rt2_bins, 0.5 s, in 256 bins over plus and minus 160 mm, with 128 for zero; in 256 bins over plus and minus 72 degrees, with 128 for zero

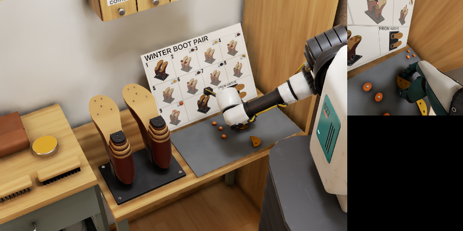R 108 -587 762, 0 0 -100, -71 -70 0, 32, tips 15 24 124, 24 71 125, 6 72 125, -10 41 59, -22 41 54. Base. Camera 368 581 1912, -1 -73 -68, -100 6 -4

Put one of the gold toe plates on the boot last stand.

0 128 128 136 128 128 128 157 128 128 128 128 127 128 128 128 128 128 128 128 128 128 128 128 128 128
